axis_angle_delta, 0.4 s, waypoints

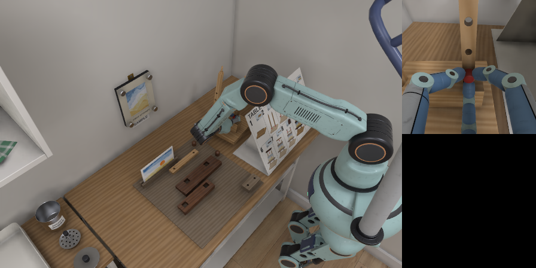R 486 -189 884, -22 -90 -38, -80 39 -46, 11, tips 0 -14 145, 12 7 145, -11 6 145. Base. Camera 185 776 1862, 30 -61 -73, -91 -42 -2

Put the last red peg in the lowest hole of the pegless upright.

position: -0.1 0.0 0.0; gripper: 1.0; thumb: 0.0 -0.1 0.0; index: 0.1 0.1 0.0; middle: -0.1 0.1 0.0
base: 0.0 0.0 0.0
